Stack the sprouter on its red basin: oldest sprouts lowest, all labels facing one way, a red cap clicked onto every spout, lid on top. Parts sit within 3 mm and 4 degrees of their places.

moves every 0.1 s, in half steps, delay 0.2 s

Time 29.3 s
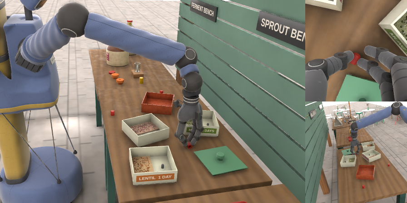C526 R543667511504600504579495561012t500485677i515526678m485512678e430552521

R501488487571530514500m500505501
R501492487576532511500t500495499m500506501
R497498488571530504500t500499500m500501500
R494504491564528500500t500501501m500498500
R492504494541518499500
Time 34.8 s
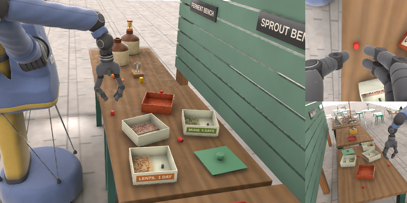C526 R456650572508600502597492525027t500475677i515524678m485524679e368539502

R498564502
R498574502
R497564503
R496540501
R496516501
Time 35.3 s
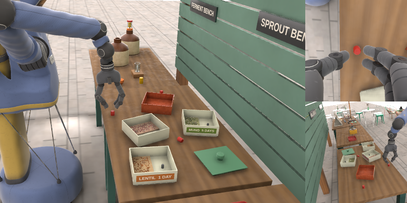C526 R456662572508600502597492524027t500475677i515524678m485524679e374545499

hold
R498496502
hold
Rt500505500i500496500m500495500
R500496502i500495500m500494500
Rt500505500i500495500m500494500
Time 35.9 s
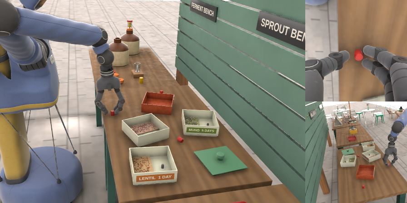C526 R456668572508600502597492524027t500475677i515524678m485524679e377548497

R500496502t500505500i500495500m500494500
Rt500505500i500495500m500494500
Rt500505500i500495500m500494500
Rt500502500i500495500m500493499
Rt500503499i500498499m500497499
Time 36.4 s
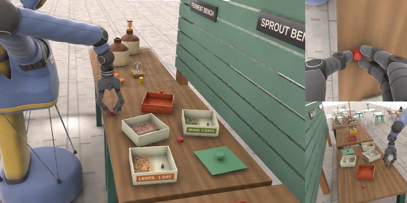C526 R456668572508600502597492524012t500482677i515517678m485516679e377548497

R498496502t500508497i500496498m500495498
R502484500t500512494i500493496m500493496
R506466492500498500500t500512495i500492497m500491496
R526450469500494500500t500512495i500491497m500490496e477482507
R549442446500488500500t500511496e478478509
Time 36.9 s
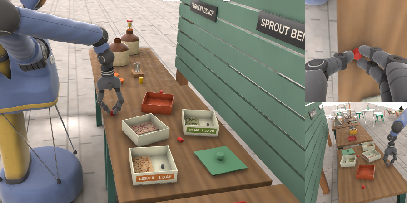C526 R457667572508600502597492524007t500485676i515514678m485513679e377548498

R571446426500484500500
R583454413500482500500
R586460408498482500500
R585464407498484498500
R584474409498484498500e533486517
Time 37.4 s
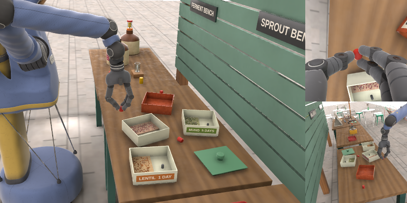C526 R471654557507600504594492534006t500485676i515514678m485512678e373543500

R584482409498484498500e541488519
R574490419498486498500e545494516
R557496438498488498500e538500512
R538496459497492497500e528502508
R521496477e517502502
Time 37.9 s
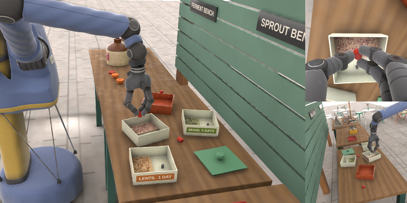C526 R492649534506600505588493548006t500485676i515514678m485512678e382539505

R508496490500498498500
R502498498
R500498500
R498496502498500498500
R498496502
